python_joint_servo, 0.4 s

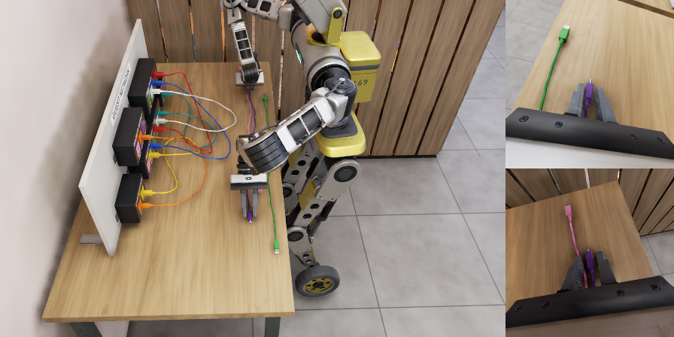R joints 93 47 -141 135 -118 101 12, 228 -346 20, -6 -71 -70, -100 8 1, 26. L joints 94 43 -136 124 -120 98 -4, 310 335 17, 5 71 -70, 100 -8 0, 20. Torso joints 440. Base. Camera 403 1137 1039, -9 -69 -72, -99 13 0
right.servo_j([1.616, 0.819, -2.458, 2.358, -2.056, 1.755, 0.201])
right.gripper.move(0.026)
left.servo_j([1.634, 0.744, -2.379, 2.173, -2.086, 1.719, -0.070])
left.gripper.move(0.020)
torso.move(0.440)
base.move(0.000, 0.000, 0.000)

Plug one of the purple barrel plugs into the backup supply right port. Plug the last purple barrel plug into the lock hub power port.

right.servo_j([1.620, 0.824, -2.459, 2.364, -2.059, 1.755, 0.203])
right.gripper.move(0.000)
left.servo_j([1.638, 0.745, -2.379, 2.175, -2.084, 1.720, -0.071])
left.gripper.move(0.000)
